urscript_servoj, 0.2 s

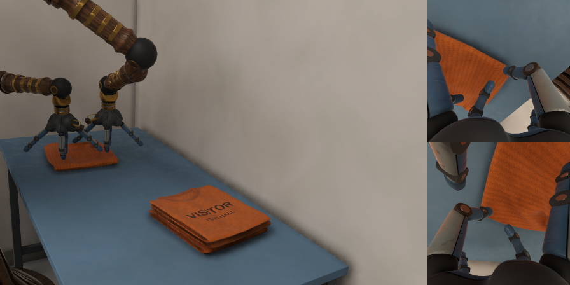R joints 55 59 -124 101 48 -62 27, 540 -178 883, 7 9 -99, 79 60 11, 45, tips 0 -32 179, 143 0 160, 0 32 179, -146 0 158. L joints 25 24 -105 100 18 -97 125, 347 -115 883, 8 7 -99, -74 -67 -10, 34, tips 0 27 179, 146 0 157, 0 -26 179, -146 0 157. Torso joints 613. Base. Camera -816 -1441 1489, 84 45 -30, 49 -87 7
servoj([0.9516, 1.0308, -2.1564, 1.7679, 0.8403, -1.0890, 0.4780]) # right
rq_move(197) # right
set_thumb([0.000, -0.032, 0.179]) # right
set_index([0.143, 0.000, 0.160]) # right
set_middle([0.000, 0.032, 0.179]) # right
set_ring([-0.146, 0.000, 0.158]) # right
servoj([0.4319, 0.4240, -1.8326, 1.7528, 0.3183, -1.6861, 2.1819]) # left
rq_move(211) # left
set_thumb([0.000, 0.027, 0.179]) # left
set_index([0.146, 0.000, 0.157]) # left
set_middle([0.000, -0.026, 0.179]) # left
set_ring([-0.146, 0.000, 0.157]) # left
set_torso([0.613])
set_base([0.000, 0.000, 0.0000])

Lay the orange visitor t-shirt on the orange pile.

servoj([1.0060, 1.0540, -2.2026, 1.7881, 0.8411, -1.0449, 0.4092]) # right
rq_move(196) # right
set_index([0.146, 0.000, 0.157]) # right
servoj([0.4182, 0.4224, -1.8340, 1.7377, 0.3042, -1.6784, 2.1914]) # left
set_base([0.000, 0.000, 0.0003])
